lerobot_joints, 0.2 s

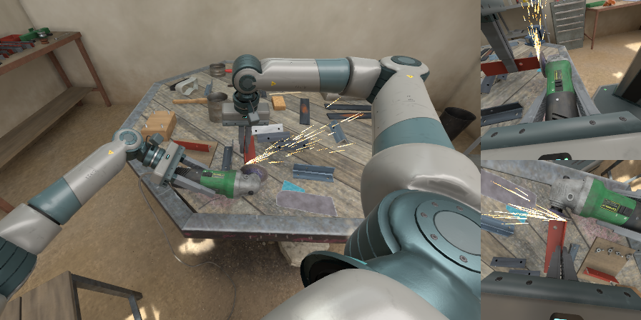R joints 92 67 -89 120 -95 91 -91, 526 -394 143, 9 -6 -99, 59 81 1, 3. L joints 68 -1 -75 66 -60 77 -78, 494 -245 103, -61 -60 -51, -70 71 0, 60. Torso joints 612. Base. Head -39 44. Camera 122 -55 603, 56 -45 -70, -62 -78 0
{"right_j1.pos": 91.5, "right_j2.pos": 67.4, "right_j3.pos": -89.5, "right_j4.pos": 119.9, "right_j5.pos": -95.2, "right_j6.pos": 90.7, "right_j7.pos": -91.4, "right_grip.pos": 3, "left_j1.pos": 67.6, "left_j2.pos": -1.0, "left_j3.pos": -75.5, "left_j4.pos": 65.9, "left_j5.pos": -59.5, "left_j6.pos": 76.6, "left_j7.pos": -78.0, "left_grip.pos": 47, "t1.pos": 612.4, "forward.pos": 0.0, "left.pos": 0.0, "turn_left.pos": 0.0, "pan.pos": -38.6, "tilt.pos": 43.9}

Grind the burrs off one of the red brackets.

{"right_j1.pos": 91.8, "right_j2.pos": 67.4, "right_j3.pos": -89.3, "right_j4.pos": 120.3, "right_j5.pos": -94.9, "right_j6.pos": 91.0, "right_j7.pos": -90.7, "right_grip.pos": 0, "left_j1.pos": 67.2, "left_j2.pos": -0.4, "left_j3.pos": -74.9, "left_j4.pos": 66.6, "left_j5.pos": -59.0, "left_j6.pos": 75.4, "left_j7.pos": -77.2, "left_grip.pos": 39, "t1.pos": 613.1, "forward.pos": 0.0, "left.pos": 0.0, "turn_left.pos": 0.0, "pan.pos": -38.5, "tilt.pos": 43.9}
